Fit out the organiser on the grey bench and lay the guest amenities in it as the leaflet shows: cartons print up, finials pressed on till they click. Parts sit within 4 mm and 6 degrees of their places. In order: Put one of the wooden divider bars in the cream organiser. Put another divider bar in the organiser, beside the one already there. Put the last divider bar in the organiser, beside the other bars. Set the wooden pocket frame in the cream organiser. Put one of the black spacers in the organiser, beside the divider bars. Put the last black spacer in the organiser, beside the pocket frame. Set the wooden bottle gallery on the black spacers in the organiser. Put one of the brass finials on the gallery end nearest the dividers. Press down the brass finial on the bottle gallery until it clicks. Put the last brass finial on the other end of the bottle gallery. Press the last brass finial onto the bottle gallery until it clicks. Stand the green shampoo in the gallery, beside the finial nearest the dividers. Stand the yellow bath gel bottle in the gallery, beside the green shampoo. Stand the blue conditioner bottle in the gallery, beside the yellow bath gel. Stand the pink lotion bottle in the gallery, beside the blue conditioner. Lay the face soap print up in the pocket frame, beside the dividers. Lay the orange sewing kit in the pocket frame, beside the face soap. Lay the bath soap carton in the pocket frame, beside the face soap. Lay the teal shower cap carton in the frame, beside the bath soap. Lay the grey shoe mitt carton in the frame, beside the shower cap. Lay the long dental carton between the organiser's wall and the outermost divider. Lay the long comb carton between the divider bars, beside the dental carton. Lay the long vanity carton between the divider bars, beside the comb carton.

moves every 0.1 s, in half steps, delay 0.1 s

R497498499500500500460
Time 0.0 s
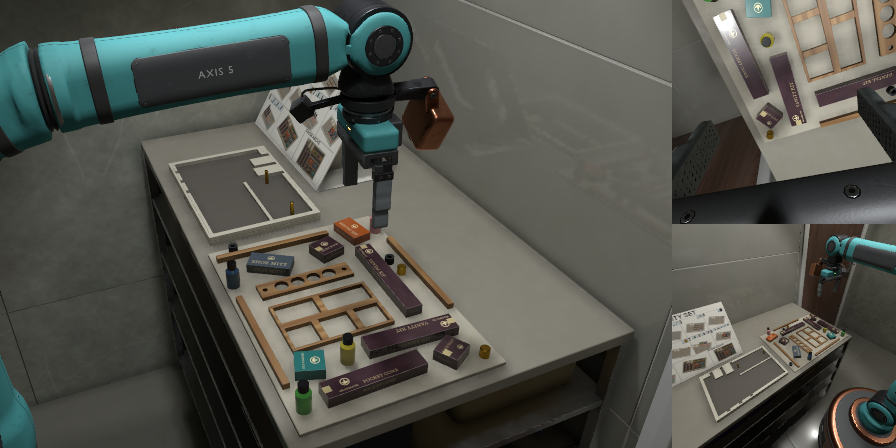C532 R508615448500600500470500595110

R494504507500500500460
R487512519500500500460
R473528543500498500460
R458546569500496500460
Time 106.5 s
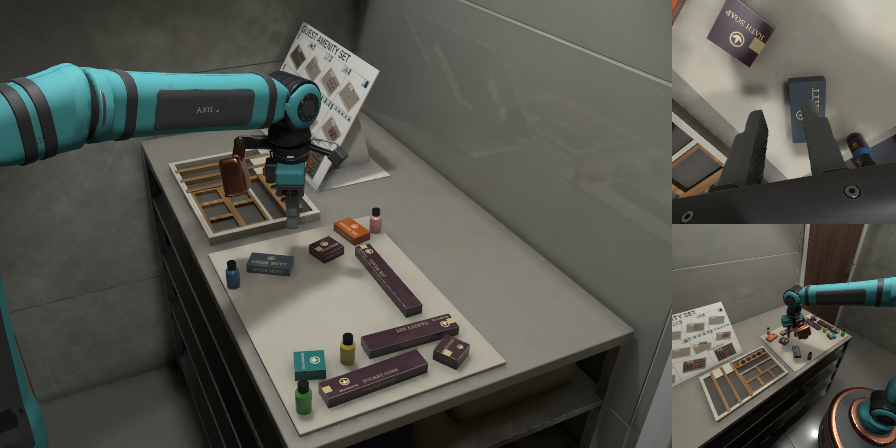C532 R479659503500600500499500400028

R512498370498508501500
R512498368497508499500
R510498369497508499500
R510498369499508498500
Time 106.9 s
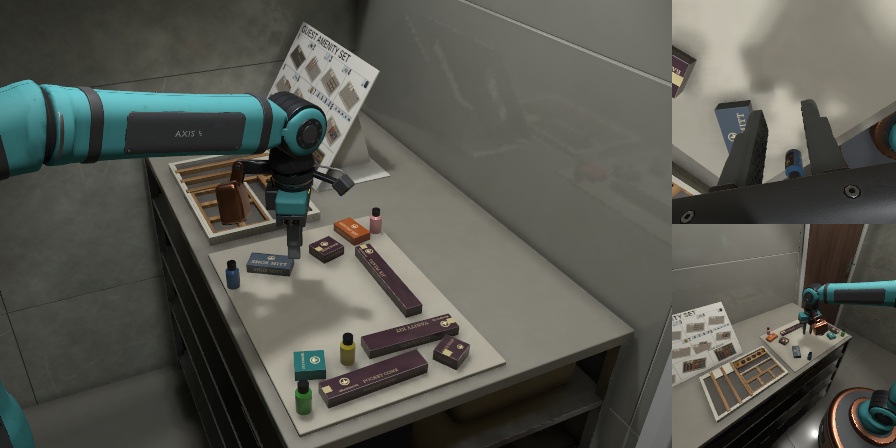C532 R482659480499600501494501400028

R510498369499508498500
R510498369497508499500
R511498371497508499500
R511498371497508499500
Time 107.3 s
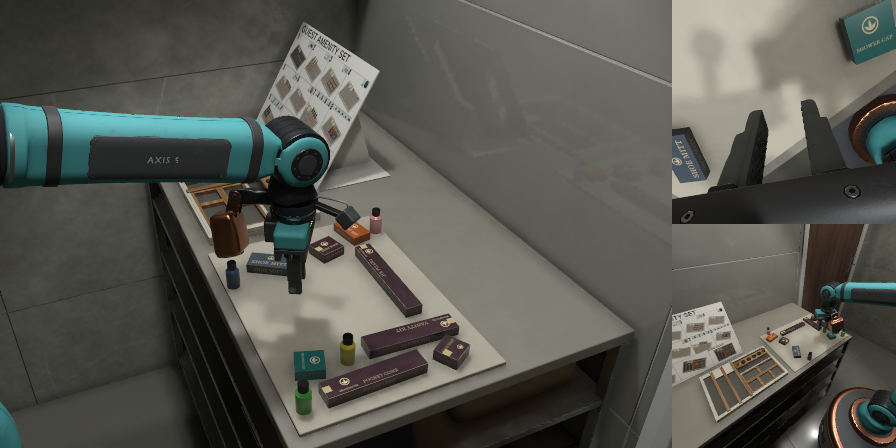C532 R483659456500600501489501401028

R511500371498508501500
R510500369498508501500
R510508373497508499500
R509516382497508499500
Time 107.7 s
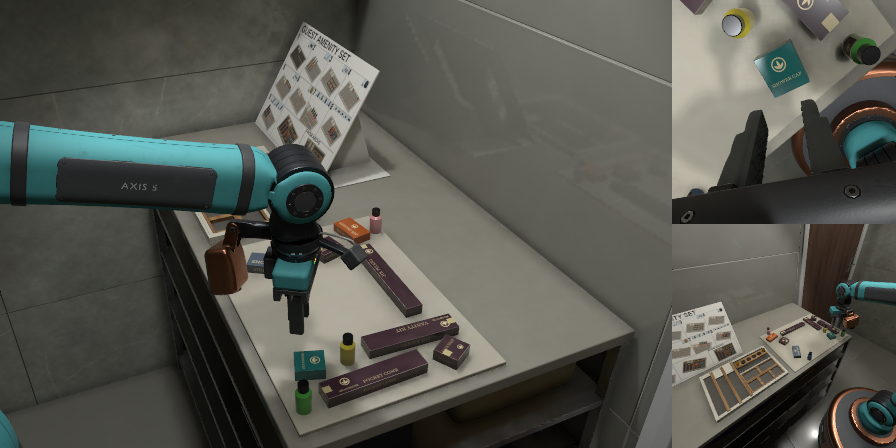C532 R485659433500600501484501401028

R508524414497506499500
R504528446
R502520475
hold
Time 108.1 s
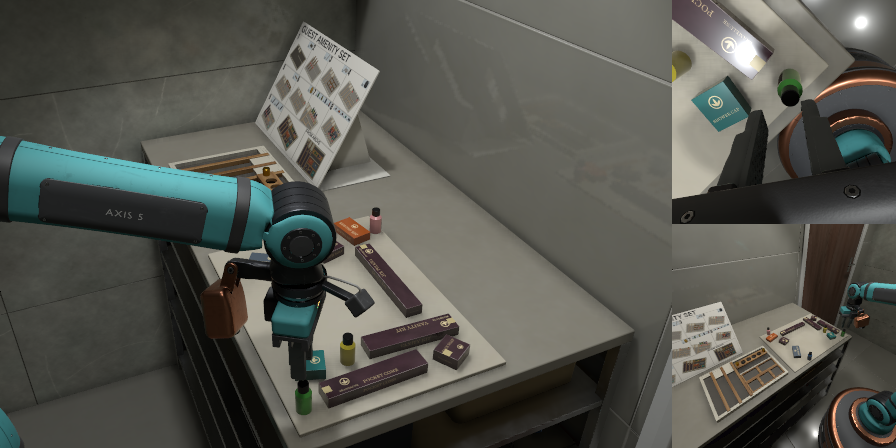C532 R487662417500600501481501402028

hold
hold
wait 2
R498500501
R496500502
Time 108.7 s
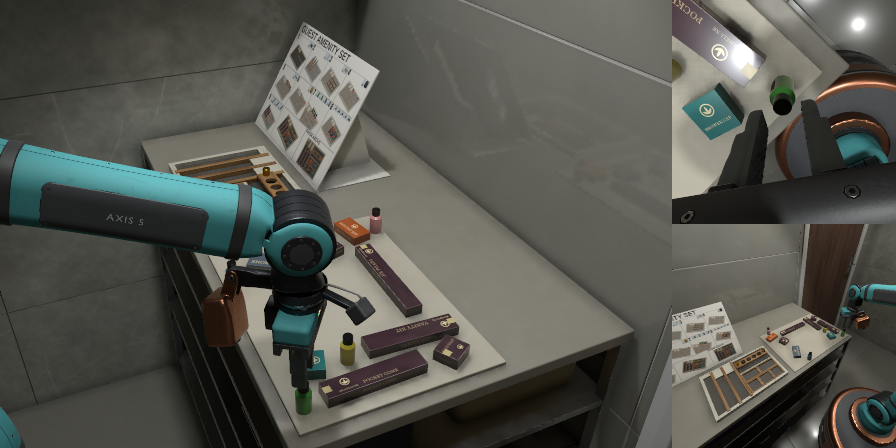C532 R487664415500600500481500402028

hold
hold
hold
R498510501
R498524501500498500500
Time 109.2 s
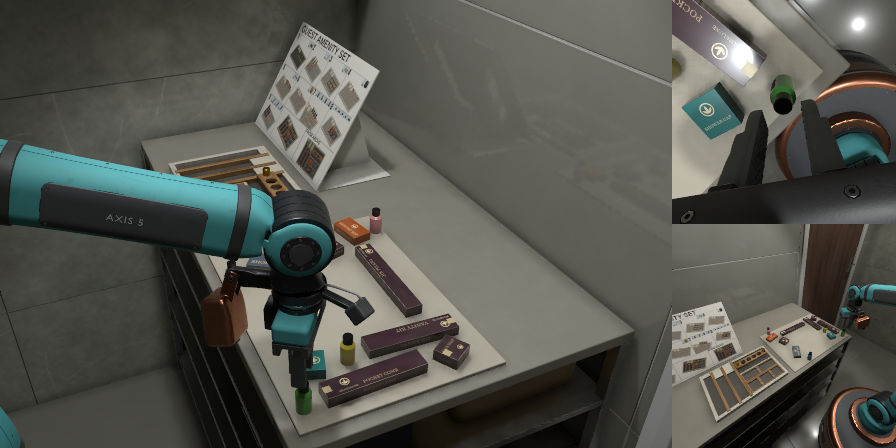C532 R487665415500600500481500402028

R500532500
R500530500
R498520501
R498512501
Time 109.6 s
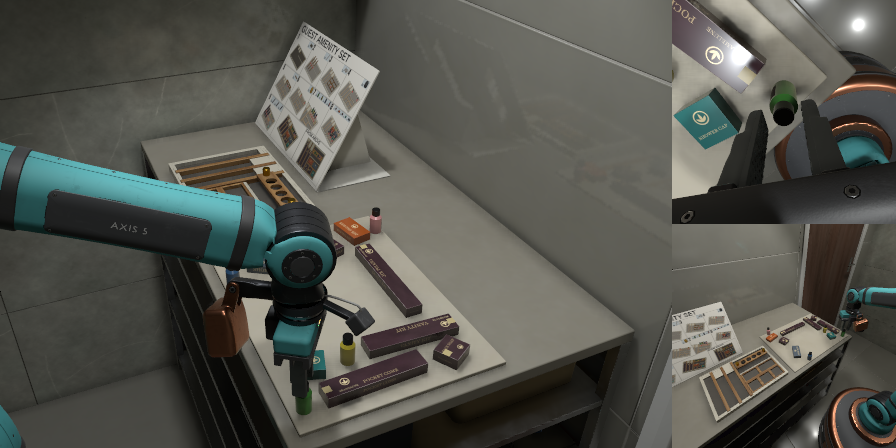C532 R487670415500600500481500402028

hold
R500500500500498500492
hold
R497498499500500500492
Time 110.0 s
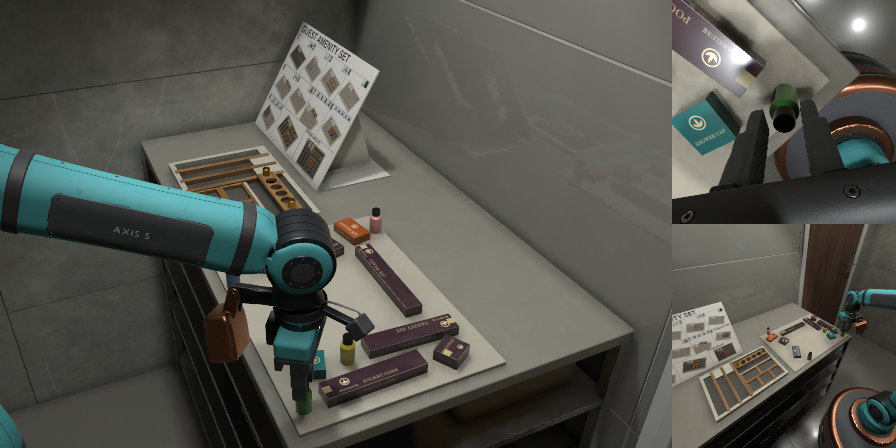C532 R487671415500600500481500402027

hold
R497498499500500500493
hold
R498496501
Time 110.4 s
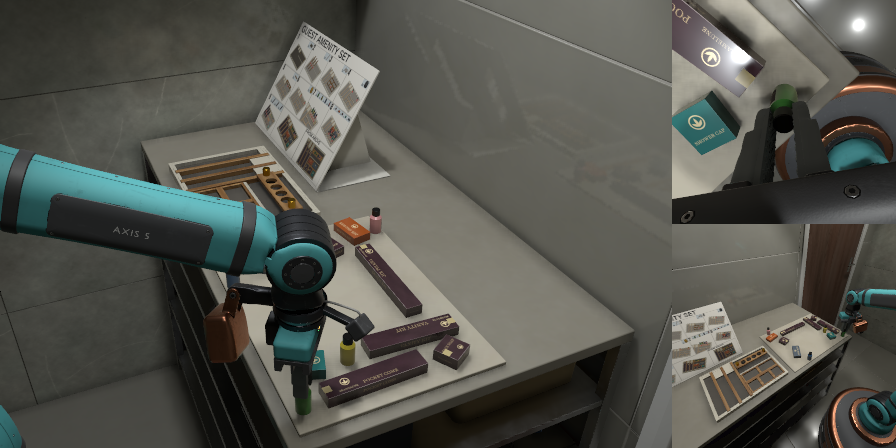C532 R487671415500600500482500402015

R498482501
R498466505500504500500
R494448522500516500500
R492440545500530500500
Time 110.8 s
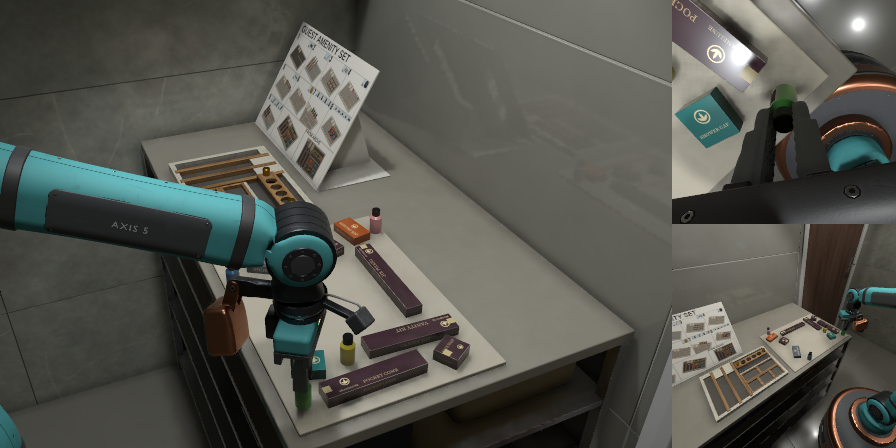C532 R487669415500600500481500402015

R488442573500548500500
R485456594500562500500
R480470614502576499500
R479480625502584499500
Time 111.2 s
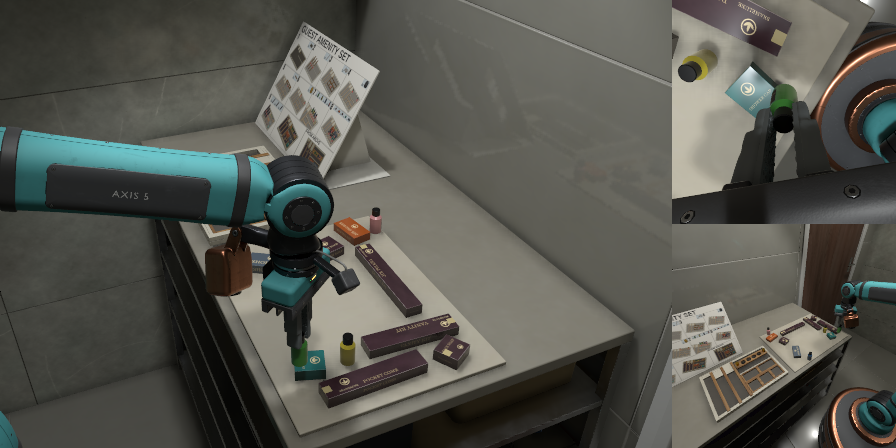C532 R485659429500600499451499413015

R478488632502588499500
R477496635503590501500
R476498639504592500500
R475498642504596498500
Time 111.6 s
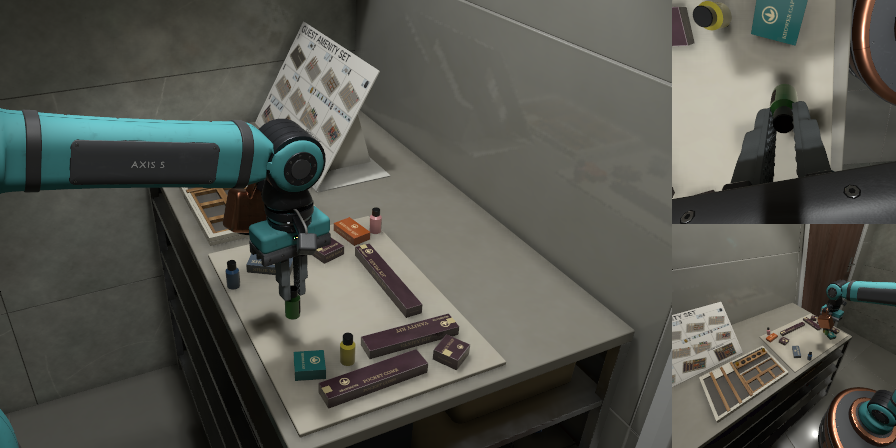C532 R481657453500600499412499453015

R476498644502598499500
R477500646502598499500
R475500647503596501500
R475498647504596498500
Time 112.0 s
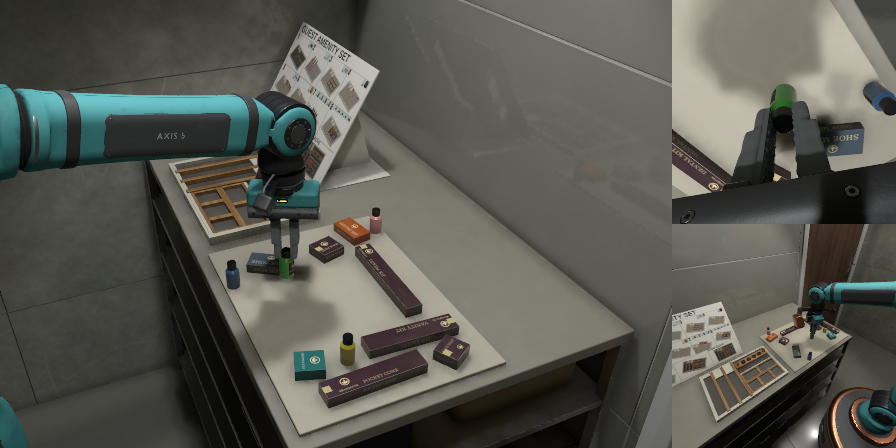C532 R477657479500600499401500512015

R474498645504598498500
R476500644502598499500
R476500644503598501500
R477500646503596501500
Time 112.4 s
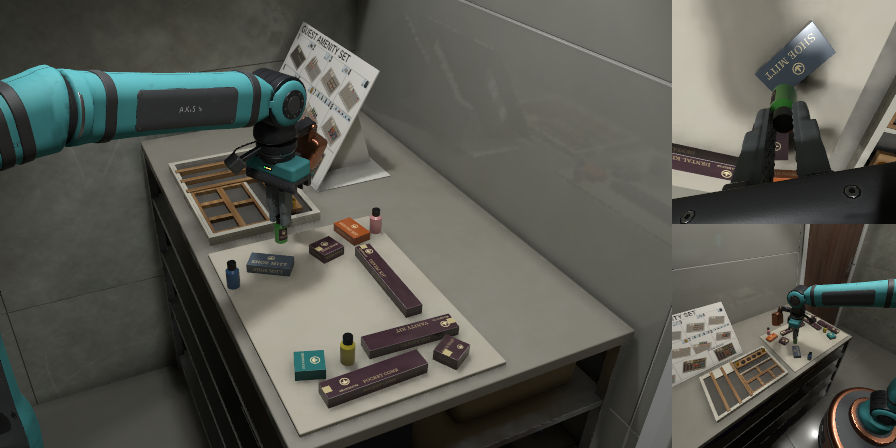C532 R473657506500600499426501567015

R476498644502598499500
R476498644502598499500
R476498644502598499500
R476500644503596501500
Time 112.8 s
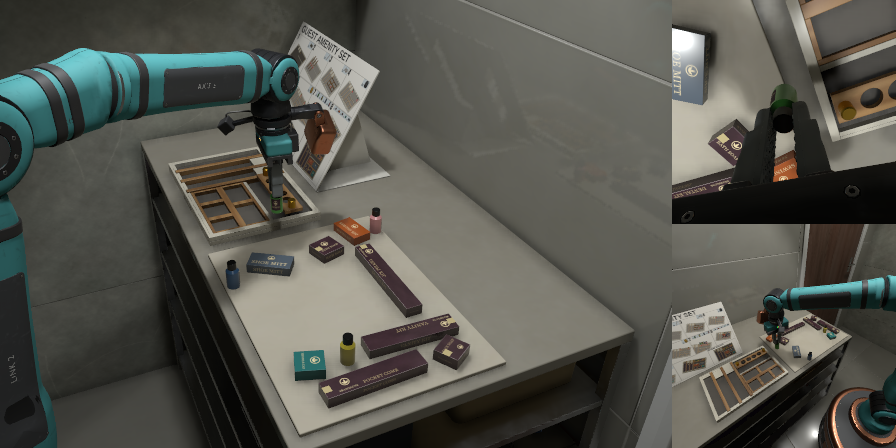C532 R469657532500600499479501598015

R475500642503596501500
R476504639501596502500
R477508635500592500500
R479516625500586500500
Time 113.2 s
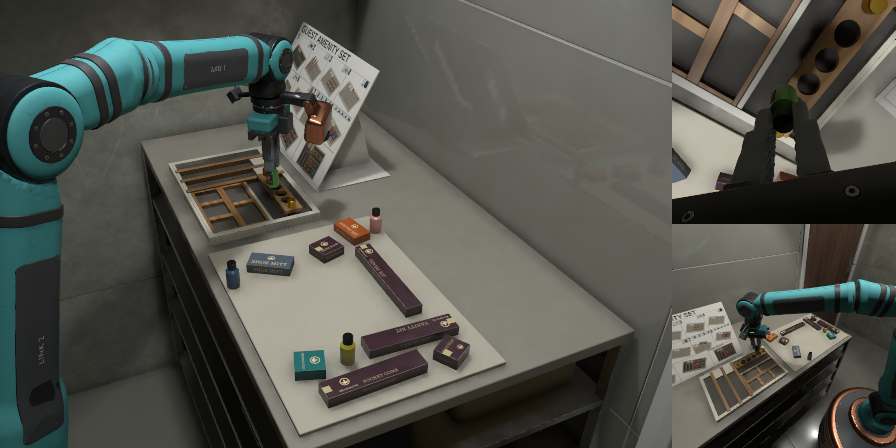C532 R465657559500600500539500592015

R485522594502564499500
R490524557503542501500
R495516524
hold
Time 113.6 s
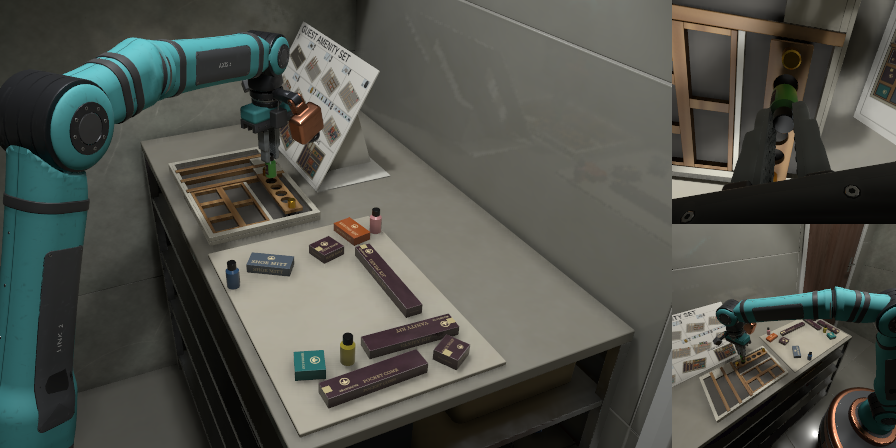C532 R463662575500600500570500571015

hold
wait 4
R500496496
hold
hold
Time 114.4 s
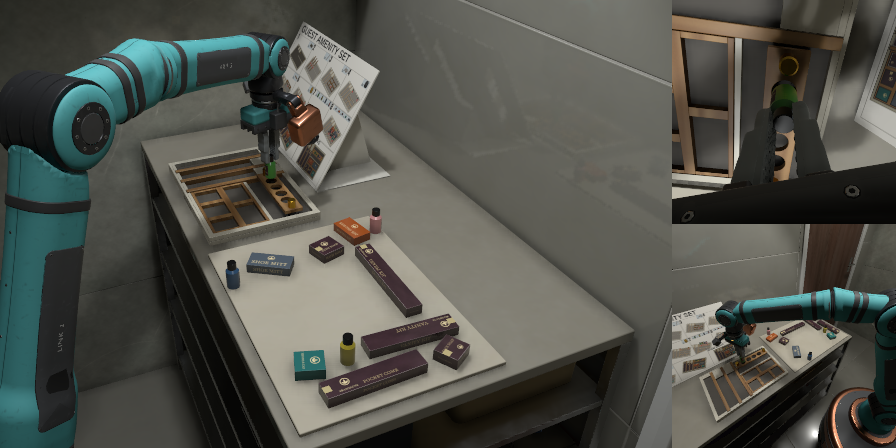C532 R463663575500600500571500571015

hold
R499502498500496500500
R497506499500492500500
R497510499
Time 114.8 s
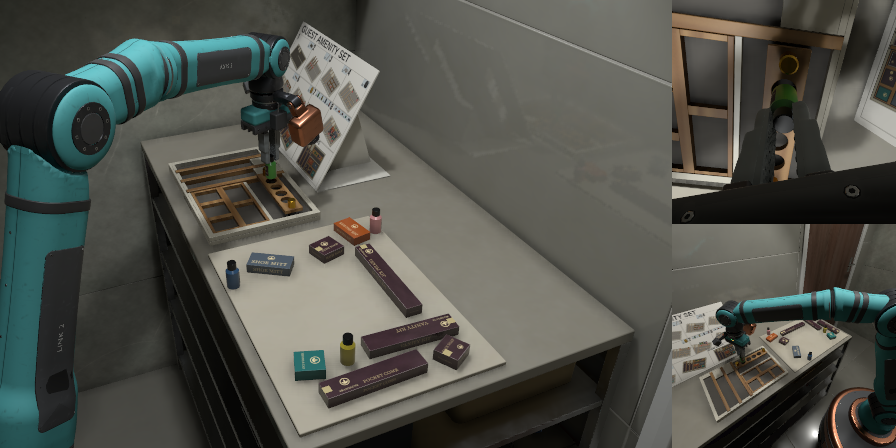C532 R463663575500600500570500572015

R498508496
R498508496
R499508498
R499512498
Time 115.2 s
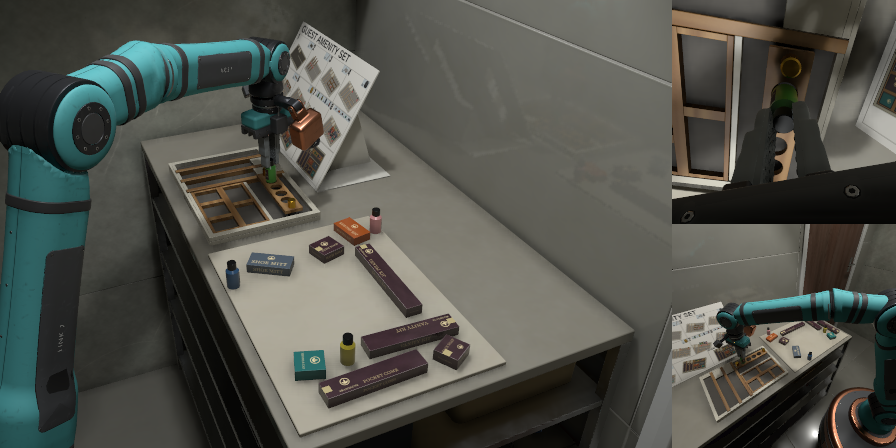C532 R463665575500600500568500573015

R499516498
R499520498
R499520498
R498514496
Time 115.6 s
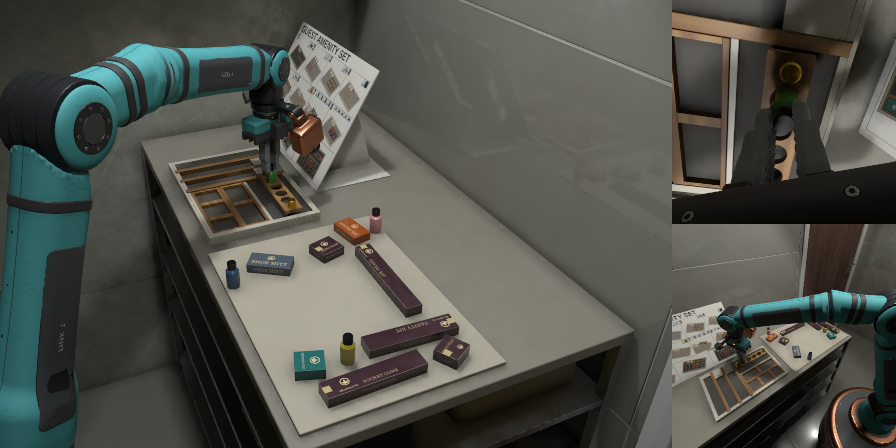C532 R463669575500600500568500573015

hold
R499498498
hold
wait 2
R498496496500500500510
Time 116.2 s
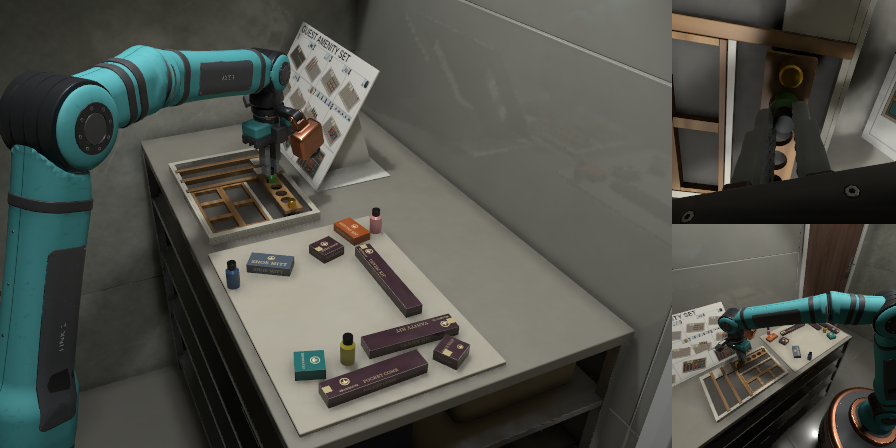C532 R463670575500600500568500573015

R498496496500500500505
hold
hold
R499494498
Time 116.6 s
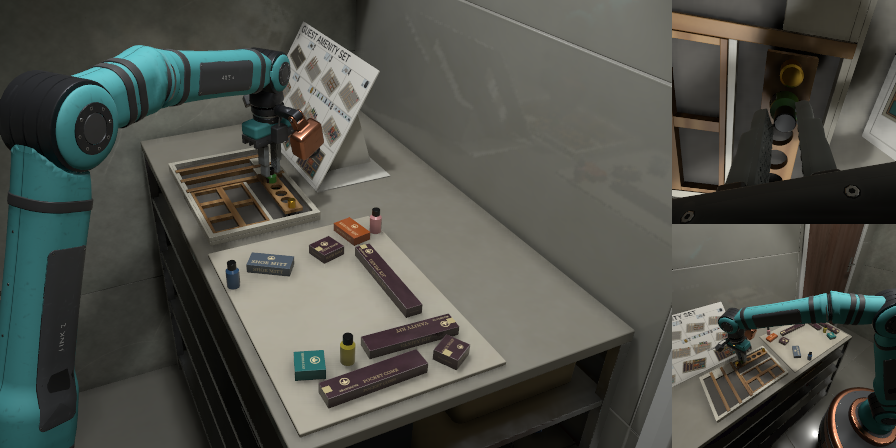C532 R463670575500600500568500573020

R499480498
R499462494
R506444473500502500500
R514436448500506500500
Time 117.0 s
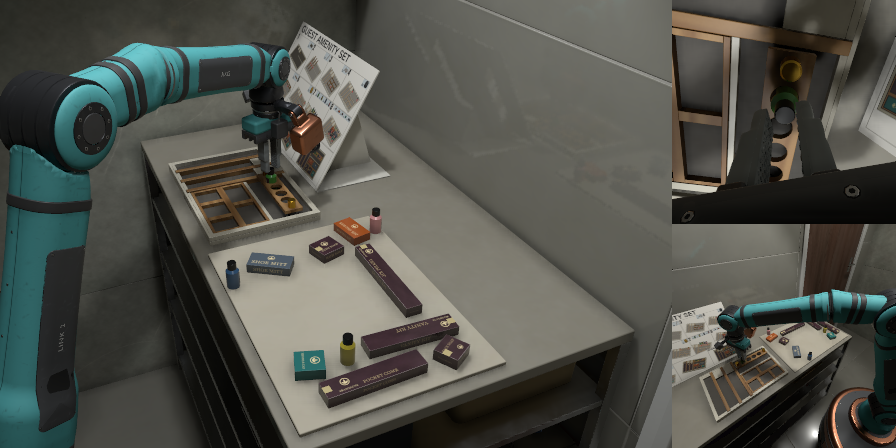C532 R463668575500600500568500573020

R526450414500512500500
R531472388500516500500
R534490374499518498500
R537496370499518498508
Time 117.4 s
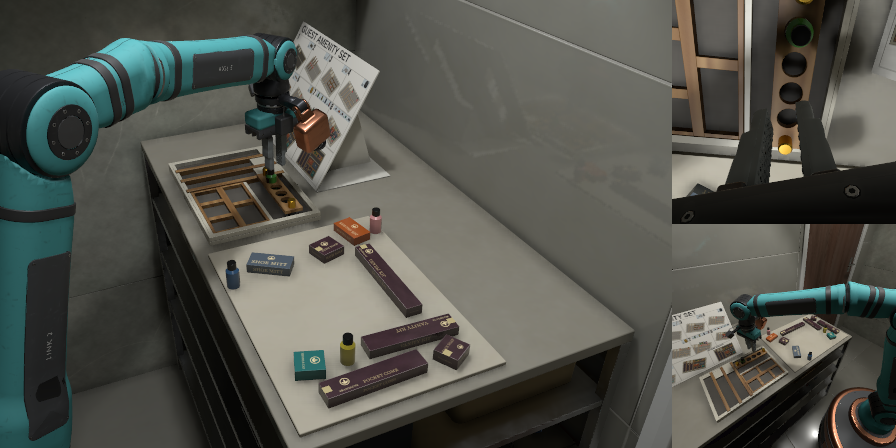C532 R468659559499600500574500568020

R537496370499518498500
R537498370500518500500
R537496370500518500500
R538496369500516500500
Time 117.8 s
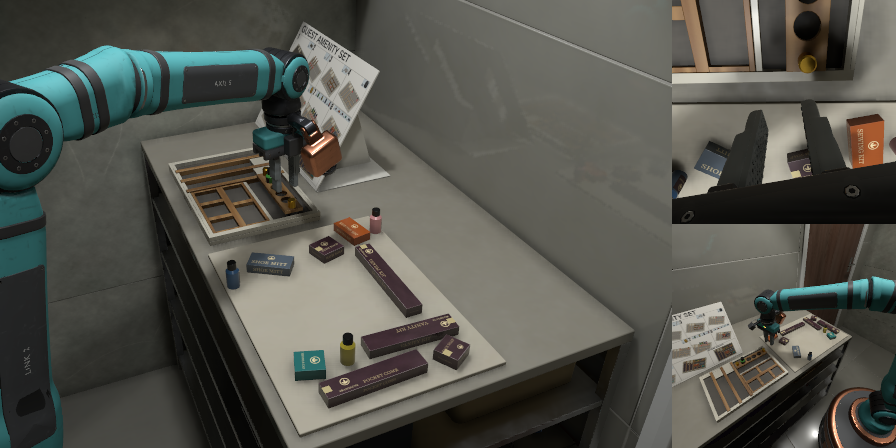C532 R474659539500600500580500560028

R538496369499516498500
R538498369497518499500
R537498370497518499500
R537498370497518499500
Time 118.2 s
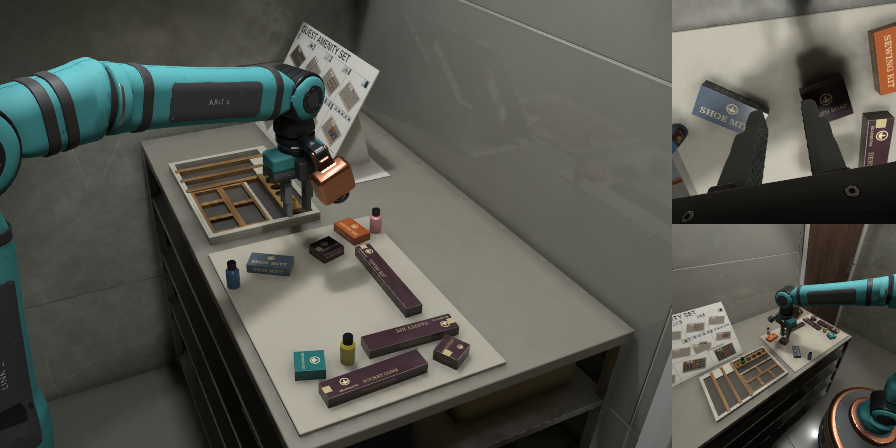C532 R481659512500600501587500550028

R537496370499518498500
R538496369499518498500
R538496369499518498500
R538498369498518501500
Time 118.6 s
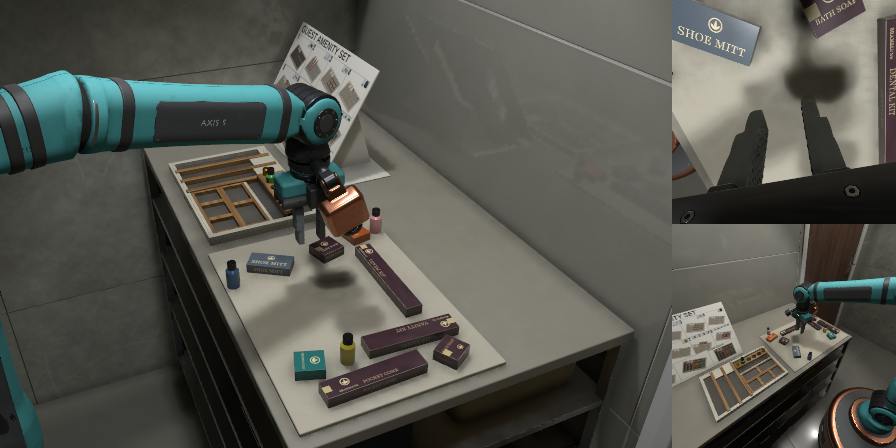C532 R488659489500600501592500539028

R538498369498518501500
R538498369497518499500
R538496369499518498500
R537498372499518498500
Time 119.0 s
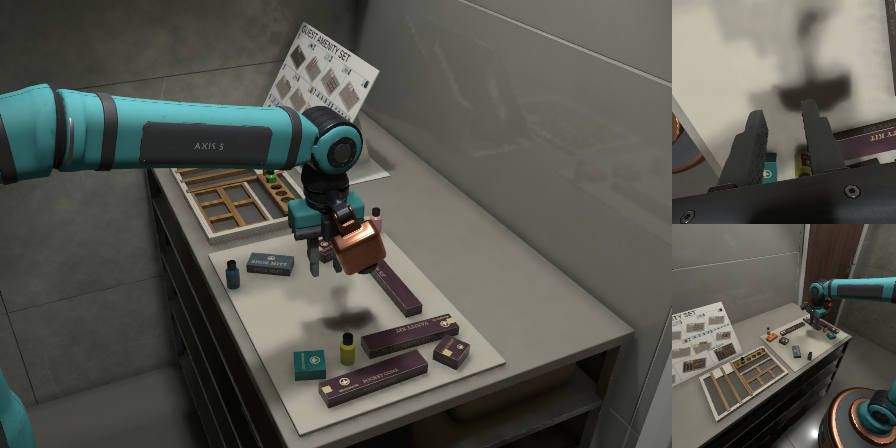C532 R495659465500600501596500529028

R538504374497516499500
R535510382497516499500
R526522414
R514530452497506499500
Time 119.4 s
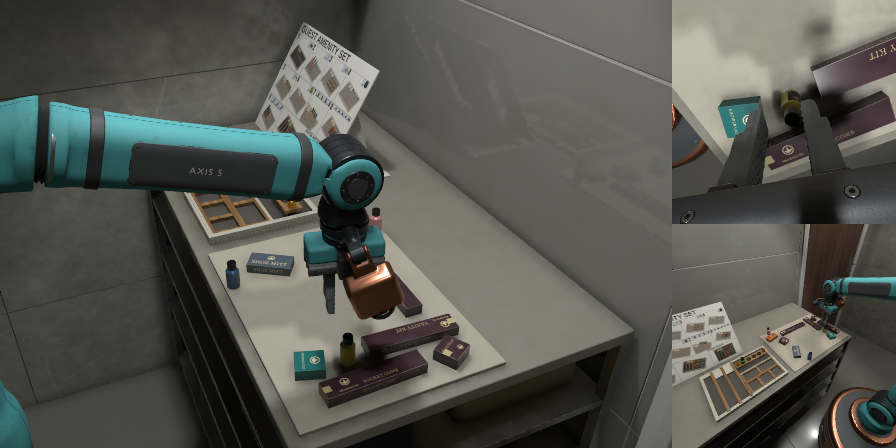C532 R502660443500600501598500518028

R505526482
hold
hold
hold
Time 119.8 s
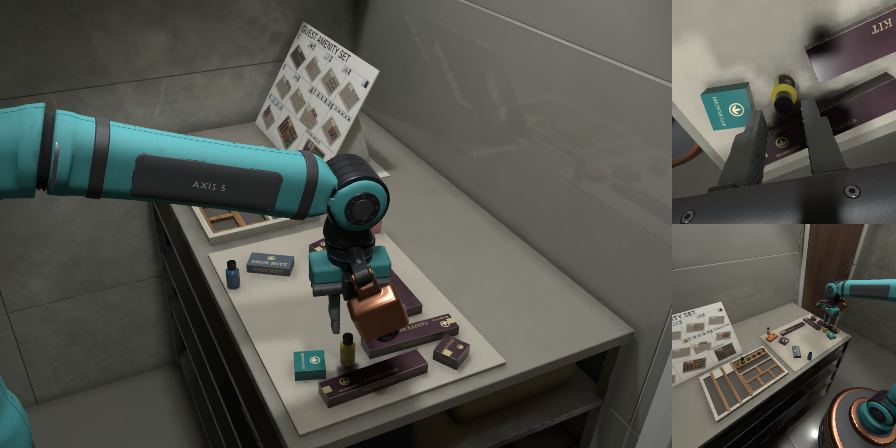C532 R503665439500600500599500517028

hold
hold
R498498501
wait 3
R498500501500496500500
R498502501500490500500
R498506501500480500500
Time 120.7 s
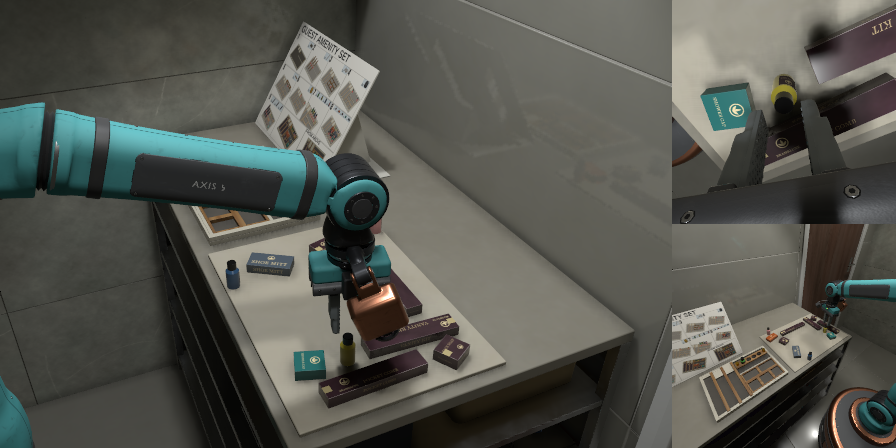C532 R503665439500600500599500517028

R498508501500470500500
R498512501500466500500
R497516499502468499500
R497522499502480499500
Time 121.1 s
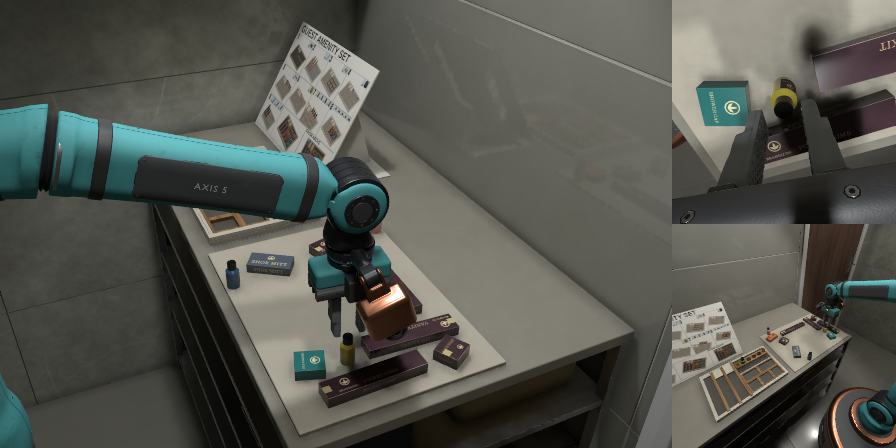C532 R503666440500600500594500533028

R497526499500490500500
R498520501
R498512501
hold
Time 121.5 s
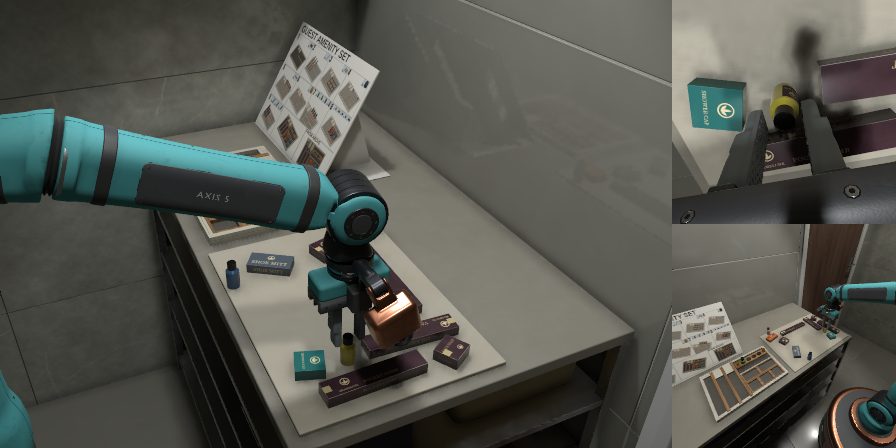C532 R503670440500600500591500542028

R499500498500500500492
hold
R499498498502500499492
hold
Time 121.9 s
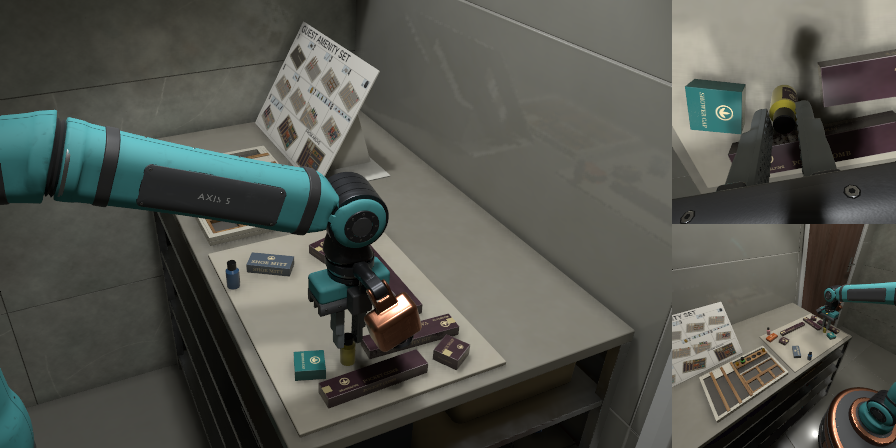C532 R503672440500600500591500542020

R497498499500500500493
R498498501
R498494501
R498482501
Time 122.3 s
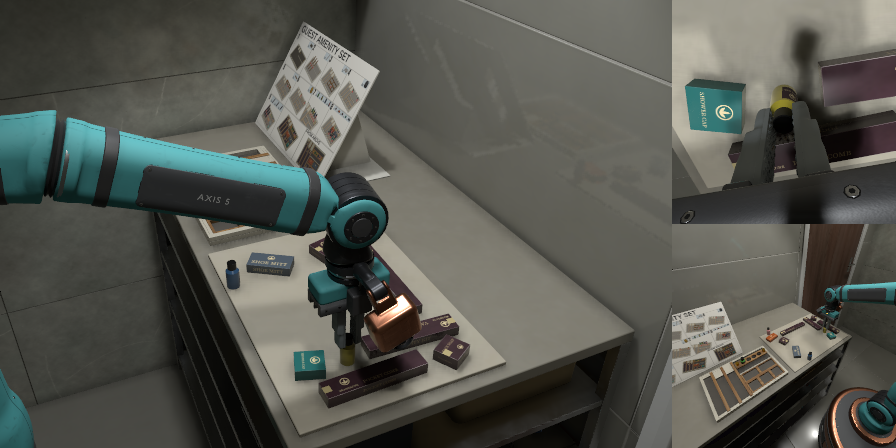C532 R503672440500600500591500542015

R497466503500498500500
R492448521500488500500
R485438541500478500500
R478442569500462500500
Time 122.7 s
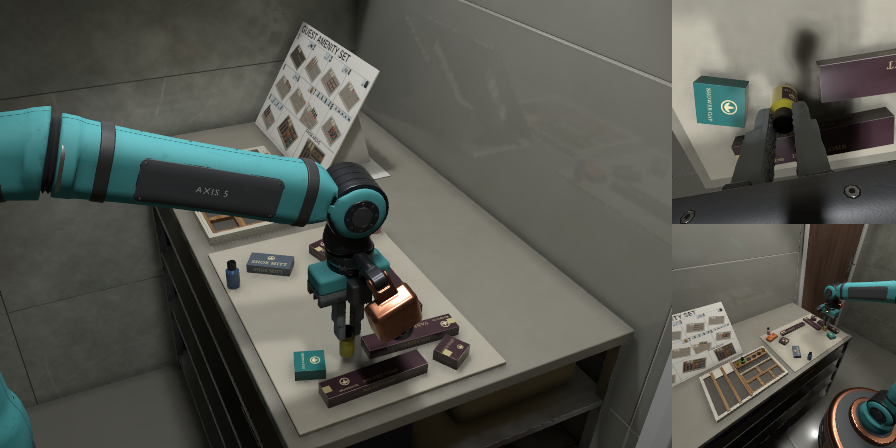C532 R503667441500600500590500544015

R472456591502450499500
R467470609502440499500
R463480619502436499500
R461488629501430502500
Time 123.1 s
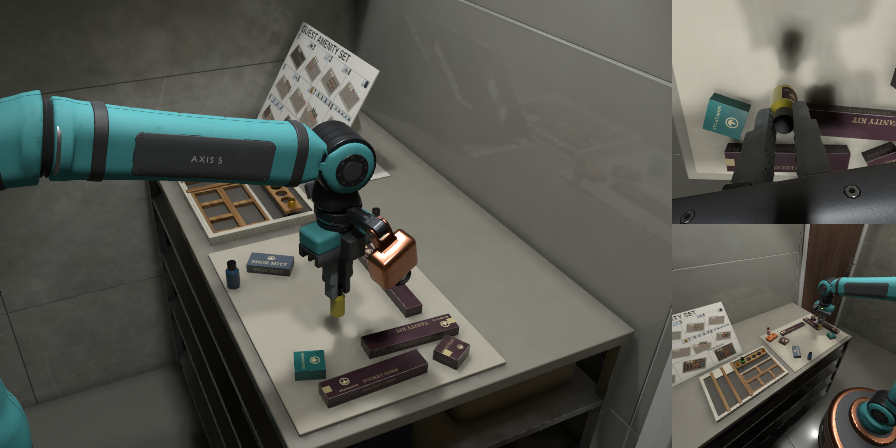C532 R498658456500600500574500568015

R459494634501428502500
R458498639503426501500
R458500639503424501500
R457498639503424501500
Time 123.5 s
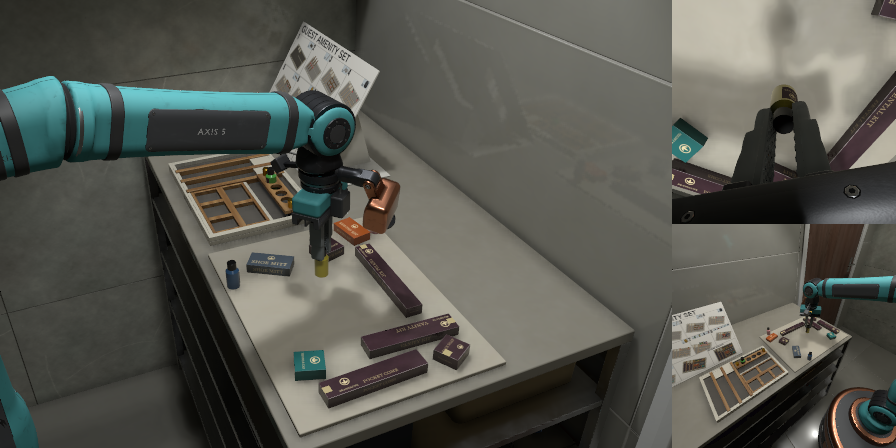C532 R491657480500600499537501593015

R458500639503424501500
R457498639503424501500
R458500639503424501500
R458498639503424501500
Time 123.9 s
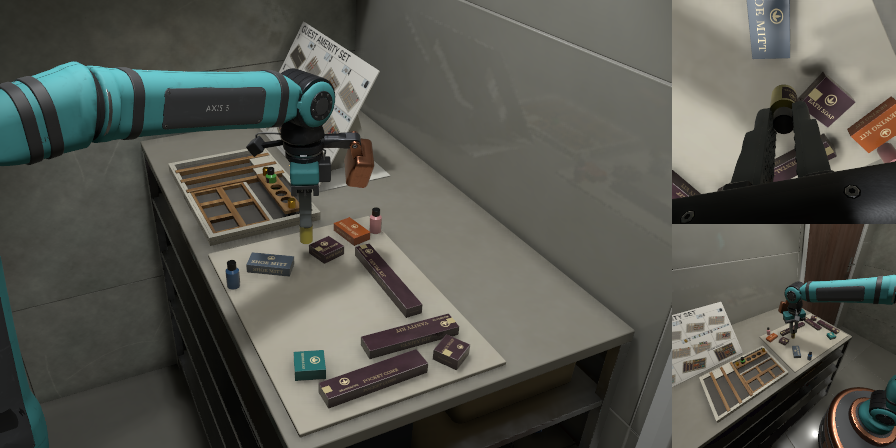C532 R484657505500600499489501599015

R458498639503424501500
R458500639503424501500
R458500639503424501500
R458502639501424502500
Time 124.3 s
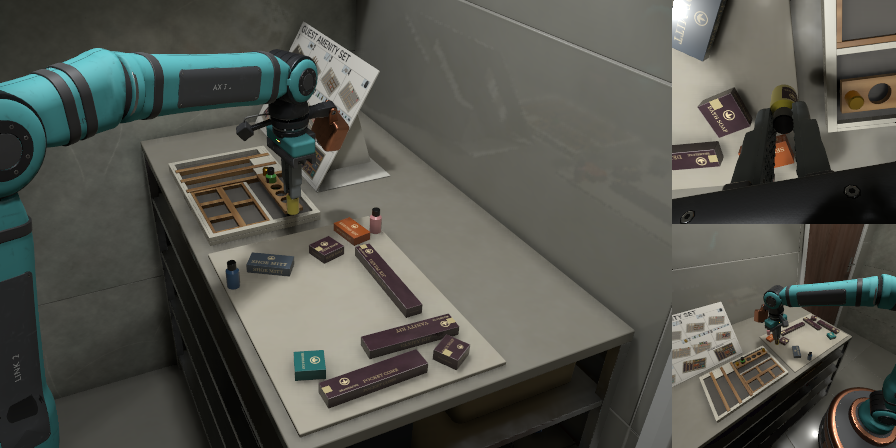C532 R477657531500600499444501583015

R458504637500426500500
R462512631500428500500
R465518618503434501500
R474524586503452501500
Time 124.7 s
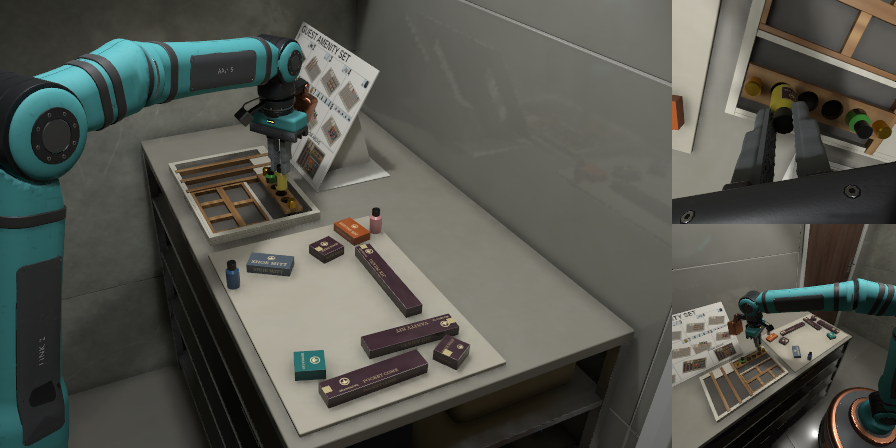C532 R469658556501600499413501548015

R484524553503470501500
R493516523
hold
hold
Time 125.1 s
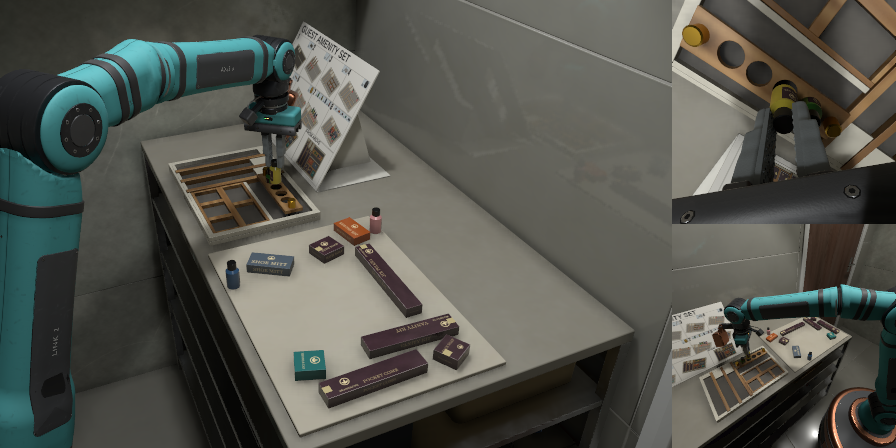C532 R466662568500600500404500527015

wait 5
R498496496
hold
hold
R499502498
R500508496500502500500
R500510496
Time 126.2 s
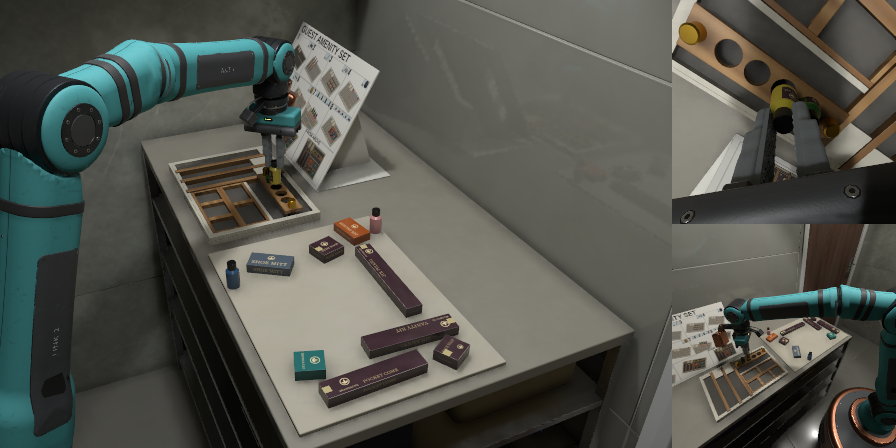C532 R466663568500600500404500527015

R498508496500502500500
R499508498
R499510498
R499514498
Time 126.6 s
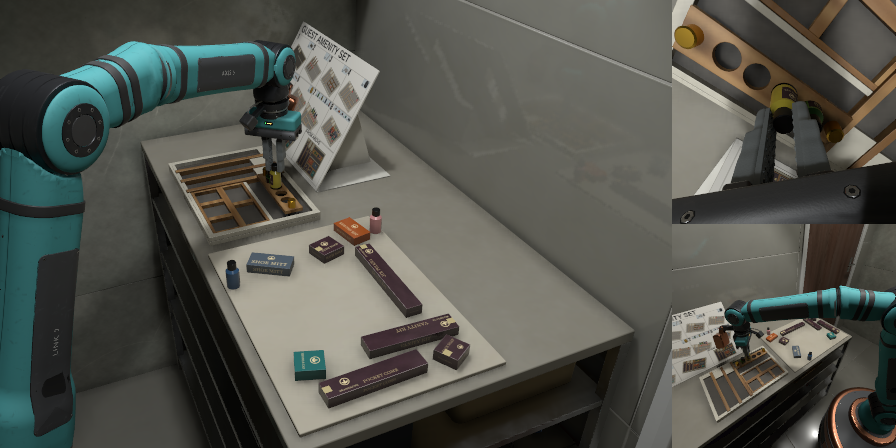C532 R466665568500600500404500528015

R499516498
R499518498
R499518498
R499514498
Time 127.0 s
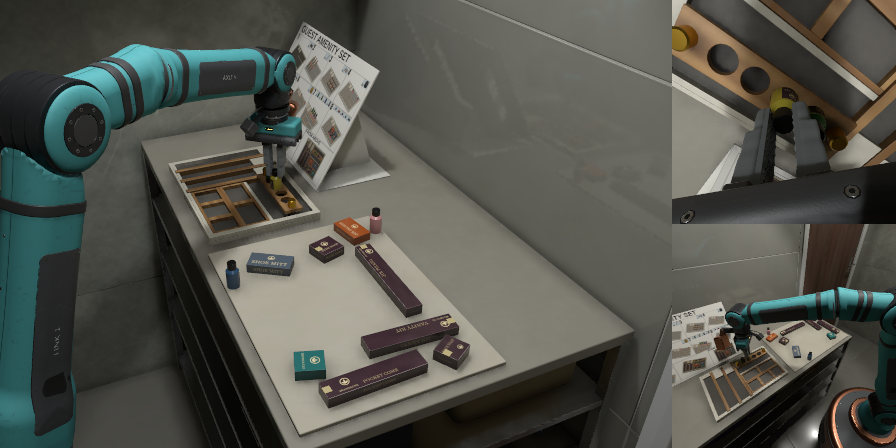C532 R466668568500600500404500528015

hold
hold
hold
R498498496500500500510
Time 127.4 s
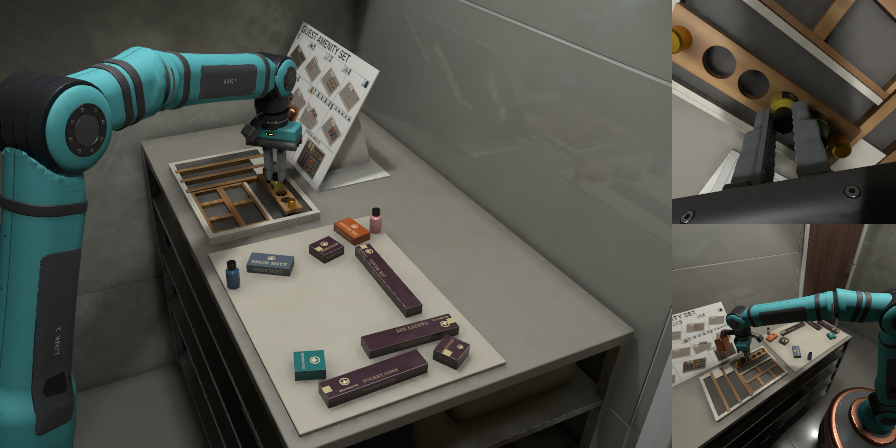C532 R466670568500600500404500528015

R498498496500500500505
hold
hold
R499494498
R497482499
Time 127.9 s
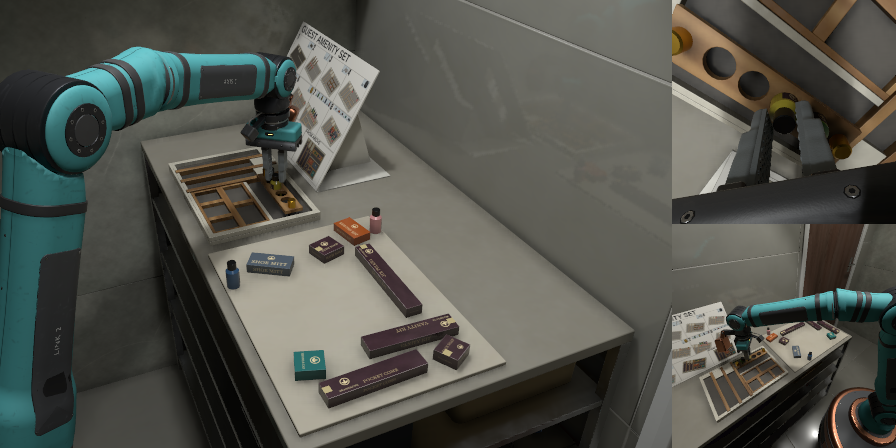C532 R466671568500600500404500528020

R498466495
R496446480502490499500
R492434458502478499500
R486446419500458500500
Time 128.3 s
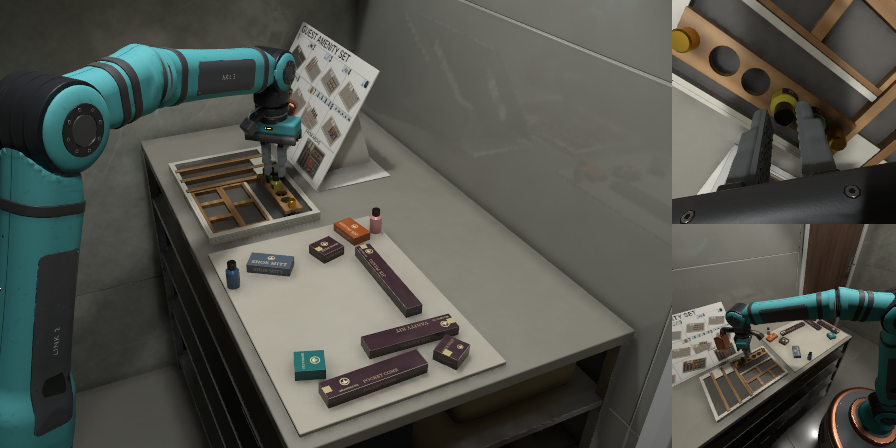C532 R466667568500600500404500528020

R480468386500442500500
R478488366500430500500
R475494360500424500508
R475496358500424500500
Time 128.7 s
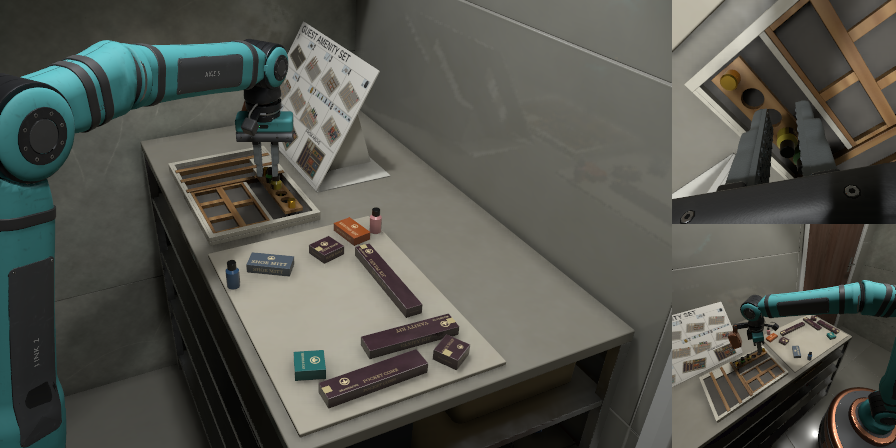C532 R463659549500600501400500494020

R476498356498424501500
R476498356498424501500
R476498357497424499500
R476496357499424498500
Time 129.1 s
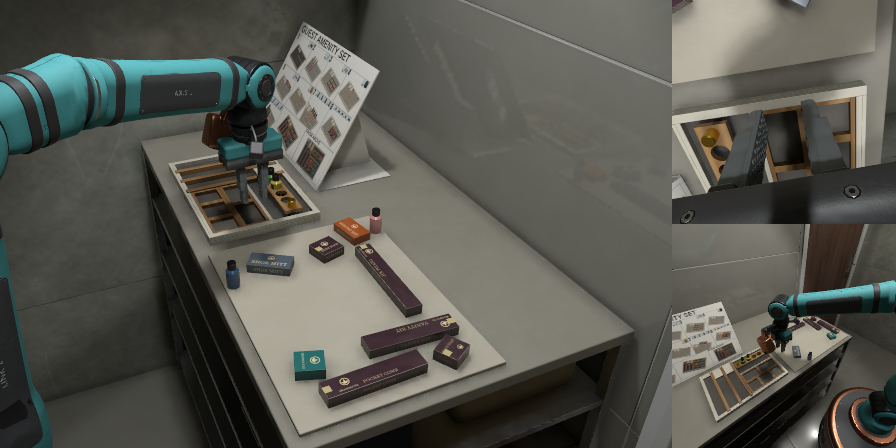C532 R458659524500600501415500448028

R476498357499426498500
R477504364498430501500
R480512380498436501500
R485524417498456501500
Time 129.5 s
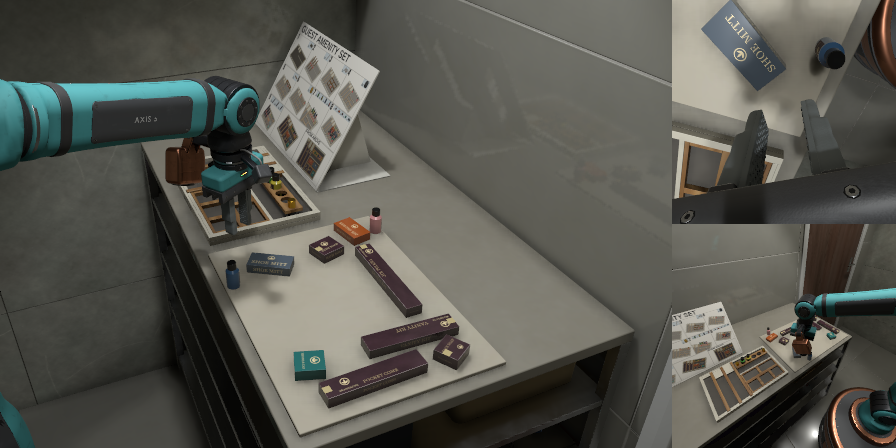C532 R454659498500600501448501414028

R491530456498476501500
R498524486
hold
hold
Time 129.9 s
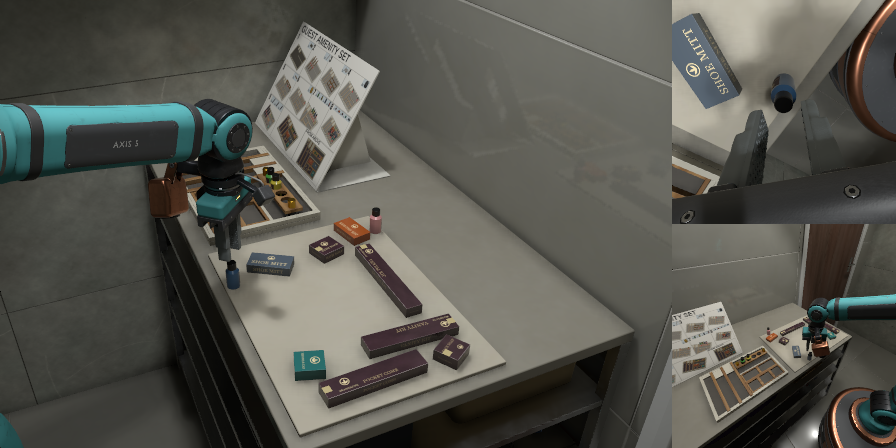C532 R452664487500600500467500406028

hold
R497510499499500498500
R497522499499498498500
R499530498
